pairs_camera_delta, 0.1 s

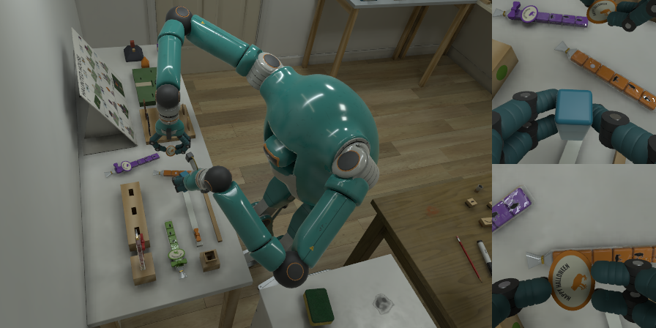R -254 -44 1277, -10 66 74, 99 2 12, 27, tips 0 -25 130, 12 20 131, -12 20 131. L -191 47 1177, -51 3 86, 79 -39 47, 17, tips 0 17 145, 12 -17 146, -12 -17 146. Base. Camera 1040, 11 -67 -74

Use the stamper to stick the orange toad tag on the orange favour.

R: position x=+7 y=+31 z=-3 rotation rx=-0.3 ry=-0.1 rz=+0.1 grip=-15 thumb thumb_x=+0 thumb_y=+7 thumb_z=-3 index index_x=+0 index_y=-6 index_z=-2 middle middle_x=+0 middle_y=-6 middle_z=-2 | L: position x=+22 y=+35 z=-37 rotation rx=-0.6 ry=+3.3 rz=+3.7 grip=-15 thumb thumb_x=+0 thumb_y=-27 thumb_z=-14 index index_x=+0 index_y=+22 index_z=-9 middle middle_x=+0 middle_y=+25 middle_z=-12
